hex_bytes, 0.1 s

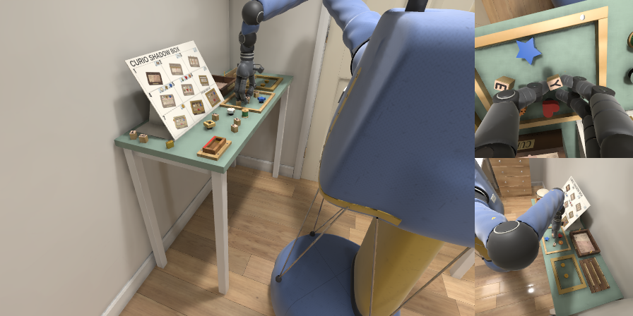R 45 435 1162, 0 100 -1, -60 0 -80, 13, tips 0 -19 176, 15 21 178, -15 14 176. Base. Camera 1258, 0 56 83, 100 -1 0

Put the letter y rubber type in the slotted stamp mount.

7F8802795800800800FFF800800800800800800800800800800800800
